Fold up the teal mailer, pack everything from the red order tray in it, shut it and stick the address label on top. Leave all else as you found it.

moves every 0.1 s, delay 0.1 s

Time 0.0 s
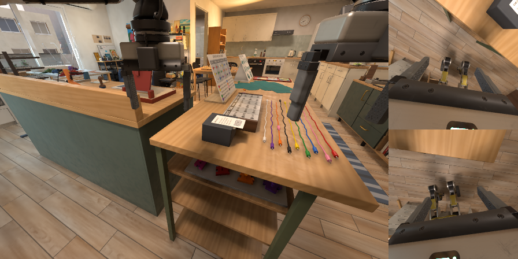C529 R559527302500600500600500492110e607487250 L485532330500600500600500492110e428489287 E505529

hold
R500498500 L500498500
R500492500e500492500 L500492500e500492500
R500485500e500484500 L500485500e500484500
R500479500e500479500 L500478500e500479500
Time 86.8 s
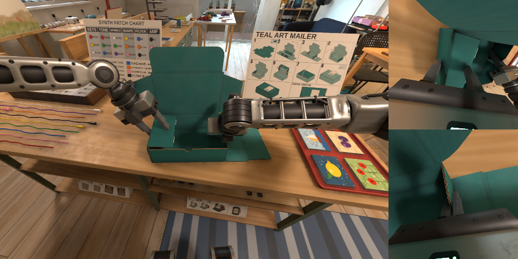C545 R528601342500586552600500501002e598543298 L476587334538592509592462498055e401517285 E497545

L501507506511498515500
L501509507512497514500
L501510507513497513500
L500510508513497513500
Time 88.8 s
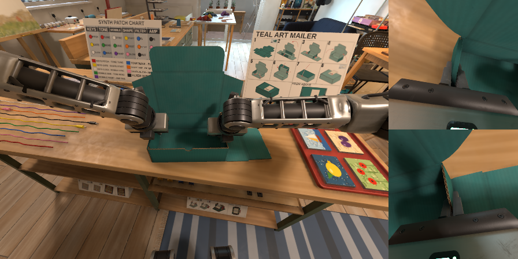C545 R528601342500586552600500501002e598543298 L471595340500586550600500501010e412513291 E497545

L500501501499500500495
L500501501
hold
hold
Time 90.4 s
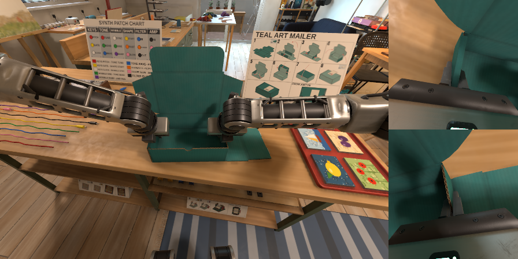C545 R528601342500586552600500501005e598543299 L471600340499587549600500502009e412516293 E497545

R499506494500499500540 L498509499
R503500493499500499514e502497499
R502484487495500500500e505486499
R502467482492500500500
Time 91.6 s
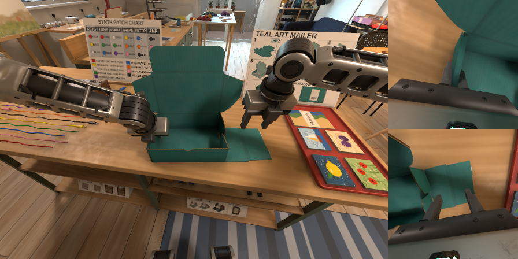C545 R556582332500599515600500501055e616532284 L471599340500587549600500501009e412516292 E497545

R545518505491500500500e515505482
R543521505491500500500e511505486
R537528504492500499500
R528533504495500499500
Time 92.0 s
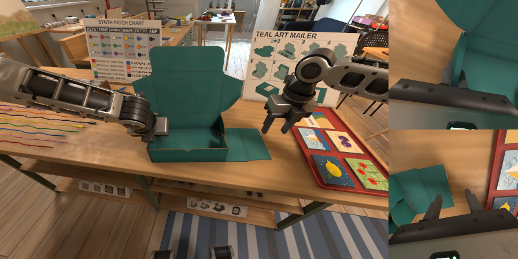C545 R574591334500600503600500502055e620534277 L471600340499587549600500501009e412516292 E497545

R515533502497500499500
R502527501
R493516501
R490505501
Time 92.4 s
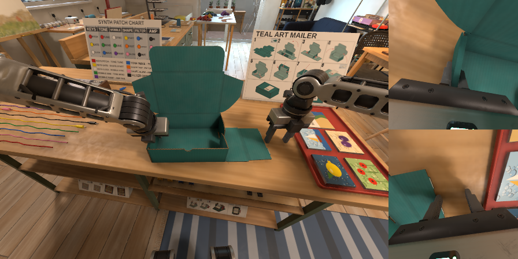C545 R576603334500600500600500502055e620538278 L471600340499587549600500501009e412516292 E497545

R492495501
R492489501500500502500
R487481500500500505500
R482475500500499508500
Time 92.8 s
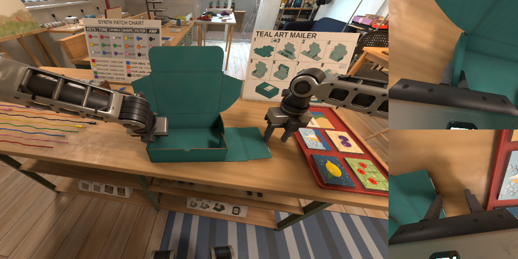C545 R575598334499600500600501501053e620537278 L470600340499587549600501501009e412516292 E497545

R475476500500499513500
R470481500500500517500
R464489499500500517500
R463499499499499514500
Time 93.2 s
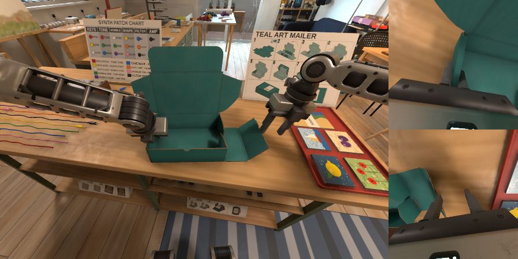C545 R565588334479598501598521501054e621536277 L470600340499587549600501502009e412516293 E497545

R472515500499499507500e495504507
R485528500499500498500
R495528501500500490500
R501522500500500485500
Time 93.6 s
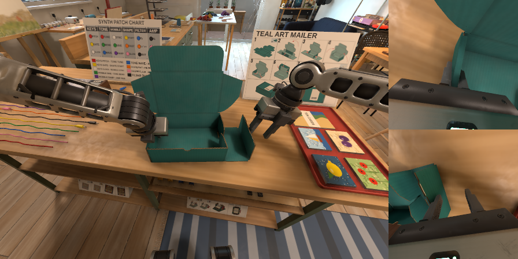C545 R558596334479598500598521501055e618538281 L470599340499587549600501502009e412516292 E497545

R503520500500500483500
R501517500500500484500
R496509501501500489500
R492502501
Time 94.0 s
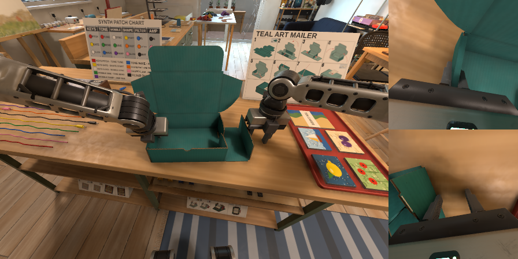C545 R558602334500600500600500501054e613538287 L470599340499587549600501502009e412516292 E497545

R493496501500500500500
R493490501500500504500
R489481501500500509500
R483475500500499513500
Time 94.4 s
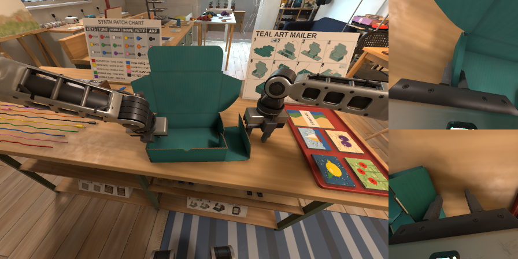C545 R557598334496600500600504501053e613537287 L470599340499587549600501502009e411516292 E497545

R477476500500499517500
R473482500500500518500
R468488500499500517500
R468490500499500515500
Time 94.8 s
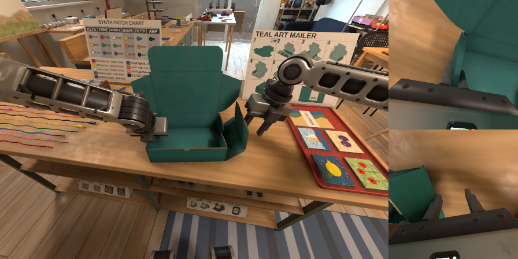C545 R548590334473596499596527501054e615537285 L470599340499587549600501502009e412516292 E497545

R478484500500500515500e503498497
R489480501501500515500 Le504503503
R497485501500500510500
R500495501500500504500
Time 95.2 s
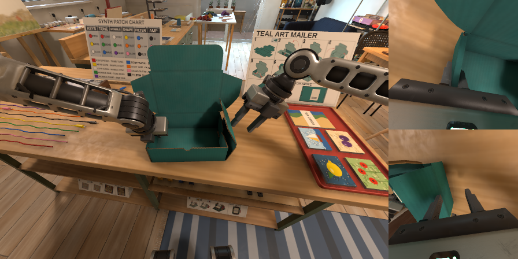C545 R541583334455590500590545501055e617537283 L470600340499587549600501501009e412515292 E497545

hold
hold
hold
R499501501
R499502501
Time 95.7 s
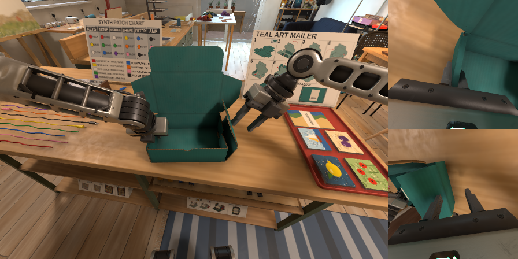C545 R542583334455589500589545502055e617537282 L470600340499587549600501501009e412515292 E497545

hold
R500502501499500500500
hold
hold
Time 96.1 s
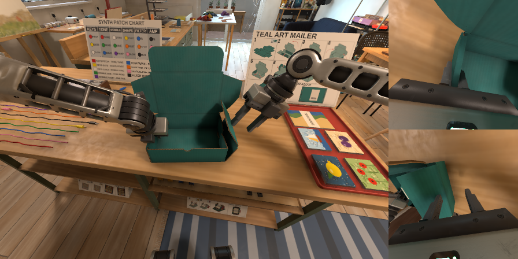C545 R542583334455589499589545501055e617537283 L470600340499587549600501501009e412515292 E497545

hold
R493502501500500508500
R486504502500500516500
R480505501500500518500
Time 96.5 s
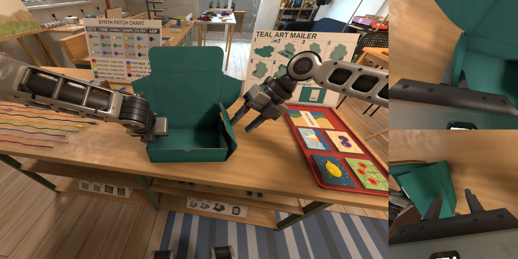C545 R539584334445583499583555502055e618539281 L470600340499587549600501501009e412515292 E497545

R475504501500500517500
R473504500499500511500
R473503500499500503500
R478503500500500493500
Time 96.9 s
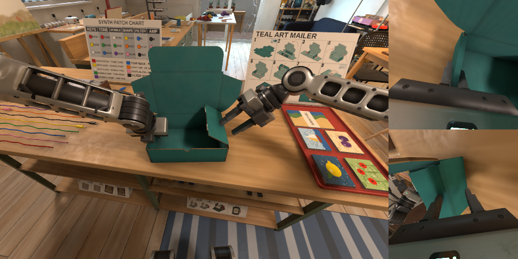C545 R528585334432573499573568501055e615544283 L470600340499587549600501501009e412515292 E497545

R485504500501500486500
R491505501502500482500
R495506502504501482500
R498506504507501482500
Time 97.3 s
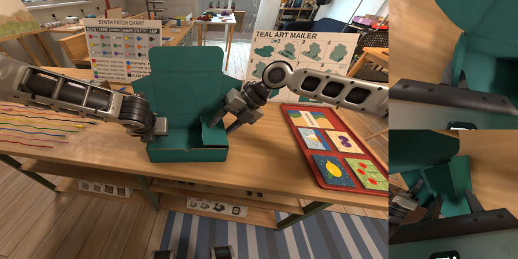C545 R523587334451587502587549503055e609540290 L470600340499587549600500501009e412515292 E497545

R499506505509501483500
R499506506510502484500
R499508506511502485500
R499509506512503486500
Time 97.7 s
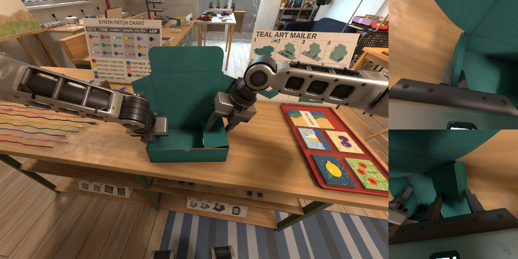C545 R523589336473595516596527506055e603535296 L470600340499587549600500502009e412515292 E497545

R499509507513503487500
R499510507514503488500
R500511507515504489500e485495510
R500512508516504491500e485498509
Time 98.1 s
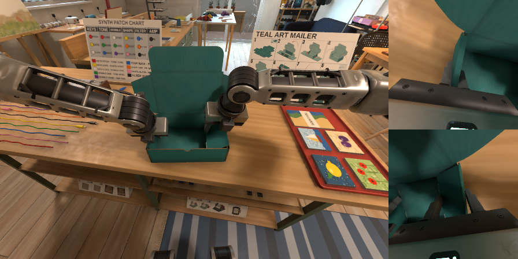C545 R522593338491593537600508504055e596534300 L470600340499587549600501502009e412515292 E497545

R499512509515503492500e487504507 Le501507502
R499508506509502496500
R500503502503501499500
hold
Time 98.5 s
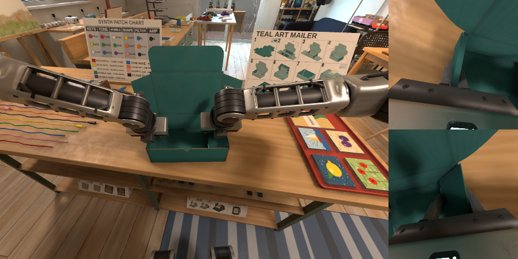C545 R522595340499586550600500502055e593535302 L470599340499587549600501501009e412515292 E497545

R500501501
R501501501500500500490
R505501501500500499490
R508501501500499500490
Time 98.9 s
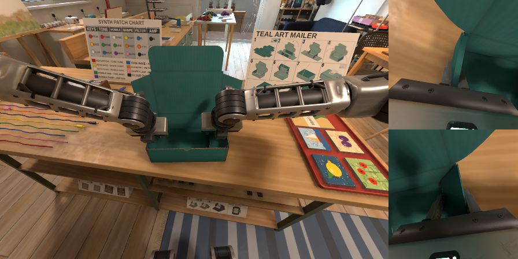C545 R523595340499586550600500502046e594535301 L470599340499587549600501501009e412515292 E497545

R511501502500500500490
R512501502499500500463
R510501502
R501501501500500500500
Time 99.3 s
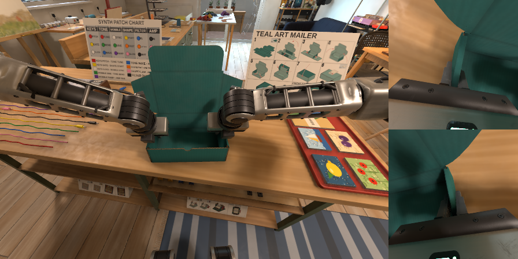C545 R528596341499587550600500502009e598535299 L470599340499587549600500502009e412515292 E497545

hold
hold
hold
R499501501500500500507
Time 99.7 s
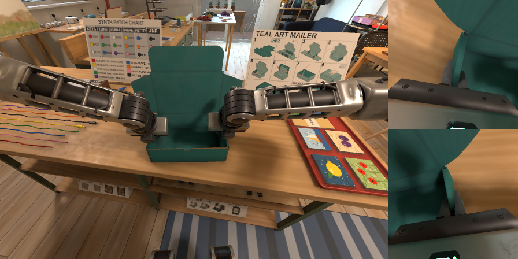C545 R528596341500587550600500502008e597535299 L470599340499587549600500502009e412515292 E497545

R499505501
R499511501
R499516501
R499521500499500500507
